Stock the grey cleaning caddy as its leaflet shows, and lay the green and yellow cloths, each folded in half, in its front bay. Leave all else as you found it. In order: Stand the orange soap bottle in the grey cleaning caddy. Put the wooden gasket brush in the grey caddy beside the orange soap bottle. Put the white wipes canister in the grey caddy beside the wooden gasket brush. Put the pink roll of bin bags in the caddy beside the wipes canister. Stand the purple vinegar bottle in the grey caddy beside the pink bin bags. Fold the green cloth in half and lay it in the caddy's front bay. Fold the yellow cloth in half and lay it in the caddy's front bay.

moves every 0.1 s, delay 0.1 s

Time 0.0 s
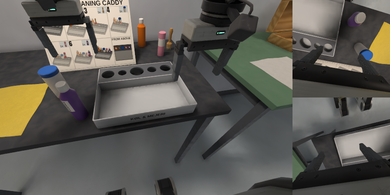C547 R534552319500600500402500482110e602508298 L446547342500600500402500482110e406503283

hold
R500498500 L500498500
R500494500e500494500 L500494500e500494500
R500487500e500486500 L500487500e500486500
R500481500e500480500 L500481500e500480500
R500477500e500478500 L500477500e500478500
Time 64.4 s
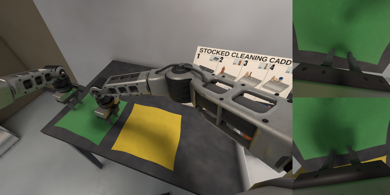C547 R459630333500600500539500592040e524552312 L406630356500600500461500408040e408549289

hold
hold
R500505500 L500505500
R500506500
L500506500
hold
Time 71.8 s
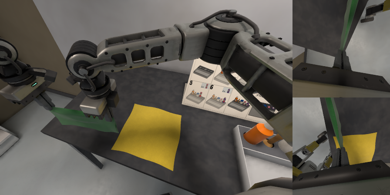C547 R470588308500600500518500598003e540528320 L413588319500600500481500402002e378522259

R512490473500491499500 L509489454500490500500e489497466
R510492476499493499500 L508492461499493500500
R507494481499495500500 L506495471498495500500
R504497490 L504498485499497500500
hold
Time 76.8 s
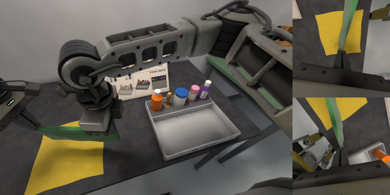C547 R475583295500600500505500600003e543524320 L417583298500600500495500400002e372522242

hold
R502500501 L502500500
R513500505500499500500 L513500502500499500500
R528499510500497500500 L527499505500497500500
R541499516500495500500 L541499506500495500500
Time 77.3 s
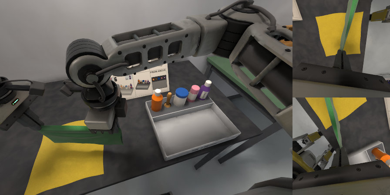C547 R479583297500600500503500600003e545524320 L421583299500600500496500400002e373522244

R548499521500493500500 L549499506500493500500
R551499523500492499500 L552499506500492500500e522487544
R552499523500491499500 L553499505500491500500e528485545
R552499523500491499500 L553499505500491500500e532488544
R551499523500491499500 L554499506500491499500e536490542
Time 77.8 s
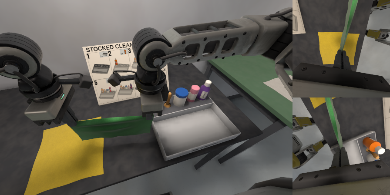C547 R505582308500600500489500599003e573525318 L447583302499600500510500401002e384515266

R551499524500491499500 L554499506500491499500e539491539
R551499524500492500500 L555499507500491500500e543492537
R551499524500493500500 L555499509500492500500e547495534
R551500524500494499500 L554499512501494500500e548499530
R551500523 L553500516e549499525
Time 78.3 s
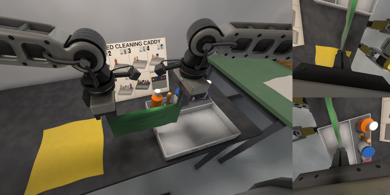C547 R533582320500600500475500597003e601527304 L477582305499600500525500403002e406511287

R552500521 L553501520500499499500
R552500522 L552500523
R551501524 L551500525
R549502526 L549502527
R547503526 L547503527
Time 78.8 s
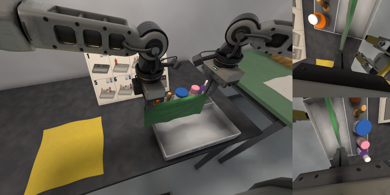C547 R561582332500600500473500596003e616530288 L505582317500600499527499404002e434513297

R539507523 L539508523
R528514518 L529514518
R515526511 L515526512
R506534505 L505534507
R502534498 L501535500
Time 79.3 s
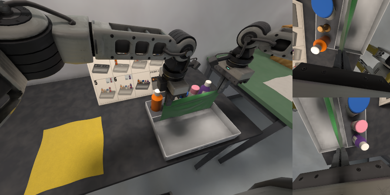C547 R576591342501600500473500596003e618532283 L521591326500600500527500404002e455521299

R502530494e503503496 L502530495
R504526487e505500492 L504525487
R505522483e506502488 L504523483
R505521480 L505521480
R506520479 L506521479
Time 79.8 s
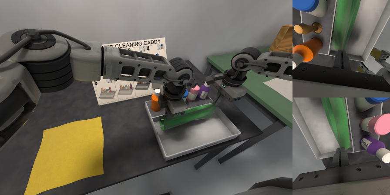C547 R578606336501600500473500596003e620534281 L522606320500600500527500404002e456529300

R506520479 L506520479
R506520479 L506520480
R507520479 L506520479
R507520479 L506520479e504517498
R506520479e504500488 L506520479e502522499
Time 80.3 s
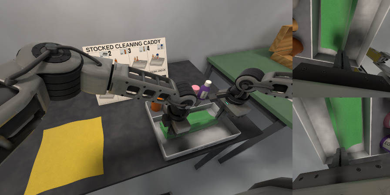C547 R581617324501600500473500596003e623536273 L526617309500600500527500404002e459534299

R506520480 L505520480e501526497
R505519481500499500500 L505519481e503522497
R505515484 L505515484e503515497
R503509490 L503509490e502510498
Le500505499
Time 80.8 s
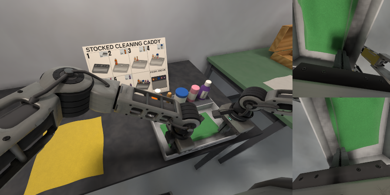C547 R584626315501600500472500596003e625536268 L529626299500600500527500404002e461545298

L499503501
hold
L500500500
hold
hold
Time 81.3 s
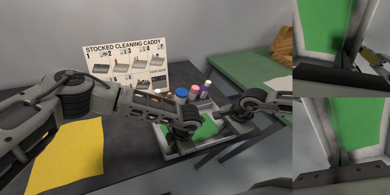C547 R584626314501600500472500596003e625536267 L529626298500600500527500404002e461546297

hold
L500500500
hold
R500501500
hold
R500501500500500500517 L500500500500500500518
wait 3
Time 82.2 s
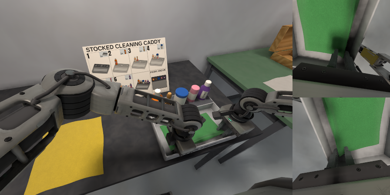C547 R584627314501600500472500596020e625536267 L529626298500600500527500404020e461546297

hold
R500491500 L500493501
R500479500 L499481501
R498466500 L497468501
R496458500 L495459501
R487462499 L487462500
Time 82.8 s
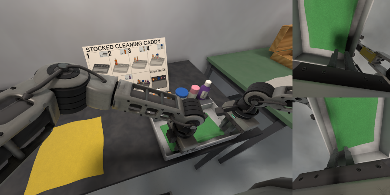C547 R584618314501600500472500596020e626534263 L528618298500600500527500404020e459542298

R476472499 L476472498
R463483498 L463483498
R453493498 L453493498
R448498497 L449498498
R448500497500501501500e480503545 L447501498
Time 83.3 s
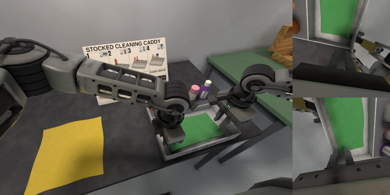C547 R569605314501600500472500596020e624534271 L513605298500600500527500404020e443533301

R448500497e474501547 L447501497
R448500497 L447500497
R448500497500501500500 L447500498500501501500
R448500497 L447500498
R447499496 L448500498499501500500
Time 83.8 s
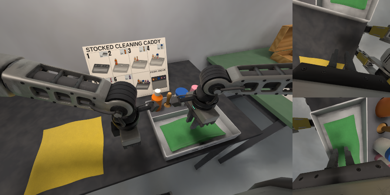C547 R541605312501600501474500596020e609536296 L484605297500600500526500404020e415530294

R448500496500501500500 L448500497499501500500
R448500497 L447500497
R448500497500501501500e449503526 L447500498500501501500e460494462
R447499496500501501500 L448500498e464494459
R448499496 L448500498500501500500e467497455
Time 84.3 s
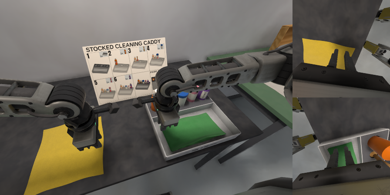C547 R512605311501600500475500597020e583539315 L456605296500600500525500403020e390527276

R448500497500501501500 L447500498500501500500
R448501497 L447501498500501501500
R448504497500501500500 L448504498500501501500
R449507497 L448508498
R450512497 L449512498
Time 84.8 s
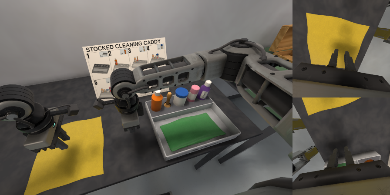C547 R484605309501600500477500597020e554542320 L427606295500600500523500403020e374528251

R451516497 L450516498500501501500
R453520497501501501500 L452520498
R456523498 L455523498500501500500
R464522499 L463521498
R474518500 L473516498
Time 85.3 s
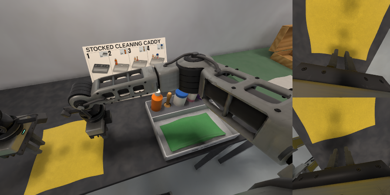C547 R457614307501600500478500598020e528548315 L401615294500600500522500402020e370532235

R485511500 L485510499
L494504500
R499501501 Le499498503
hold
hold
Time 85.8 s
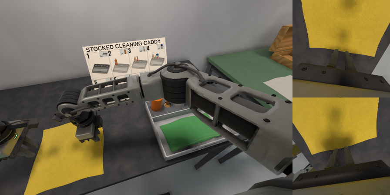C547 R450619307501600501478500598020e520551311 L393620293500600500521500402020e370533233

R500502500500499500520 L501502499500499500520
R499513500499497500500 L503511496500496500500
R498523499499494501500 L504521493500494500500
R499522499 L503521494500495501500
R500516500500498500500 L501516497
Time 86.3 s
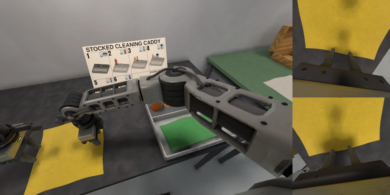C547 R449625307500600500474500596040e520553309 L394624292500600500526500403040e370534234

R500511500 L500511499
R500508500 L500508500
R500505500 L500506500
R500505500 L500504500
hold
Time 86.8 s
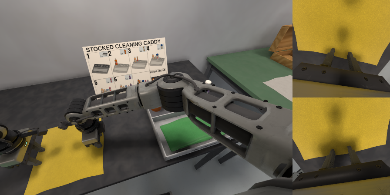C547 R449630307500600500472500596040e519556308 L394630291499600500528500404040e370535236

hold
R500505500500500500490 L500504500500500499490
R500505500500500500490 L500504500500500499490
R500505500500500500490 L499504500500500500490
R500505501500500500490 L499504500500500500490
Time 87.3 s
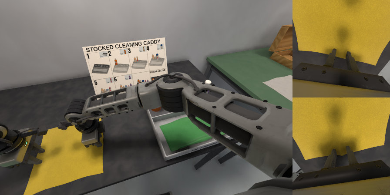C547 R449630307500600500472500596031e518556308 L394630291499600500528500404032e370535237

R500505501500500500490 L499504500500500500490
R500505501500501500490 L499504500500500499490
L499504500500500499490
R501505501500500500490 L499504500500500500493
R500505501500500500490 L499504500500500500493
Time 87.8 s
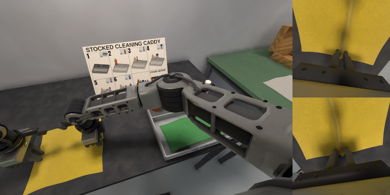C547 R449630307500600500472500596014e518556308 L394630292500600500528500404005e370535236

R501505501500500499493
R501505501500500499493
hold
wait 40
R501491501 L499490500
R501476501 L499475500
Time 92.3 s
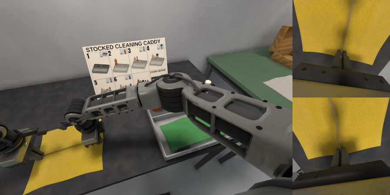C547 R449630307500600500472500596005e518556308 L394630292500600500528500404005e370535236

R500459501500500501495 L500459500500500500495
R501451500 L501451500
R502448500 L502449501
R505449501 L505449501
R512451502 L512450502
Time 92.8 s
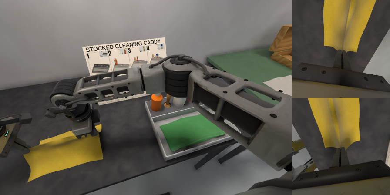C547 R450609307499600500472500596002e521545313 L395609291500600500528500404002e370532227

R519454503 L520453504
R529461506 L529460506
R538469507 L538468508
R545478508 L545478508
R548487509 L549486509e506484538
